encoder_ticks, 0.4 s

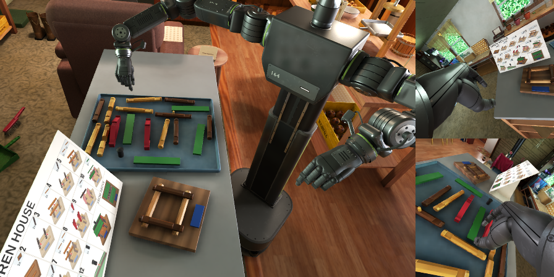R joints 92 90 -116 71 140 -63 -76, 395 -554 152, -11 13 -98, 76 65 0, 16, tips 12 19 105, 13 59 105, 5 37 62, -8 34 56, -18 33 50. L joints 130 75 -120 124 80 -43 39, 509 220 374, 19 -21 -96, -91 32 -25, 18, tips 13 -18 104, 13 -61 105, 5 -37 62, -8 -34 56, -18 -33 50. Torso joints 845. Base. Camera 960 242 861, -57 -39 -72, -64 76 11
3096,3071,731,2850,3641,1334,1179,16,12,19,105,13,59,105,5,37,62,-8,34,56,-18,33,50,3525,2898,679,3455,2962,1562,2489,18,13,-18,104,13,-61,105,5,-37,62,-8,-34,56,-18,-33,50,845,0,0,2048

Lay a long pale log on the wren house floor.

3033,2985,707,2712,3754,1321,1083,16,12,18,105,13,60,105,5,36,63,-8,34,56,-18,33,50,3525,2897,679,3453,2963,1562,2489,18,13,-19,104,12,-61,105,5,-37,62,-8,-34,56,-18,-33,50,845,0,0,2048
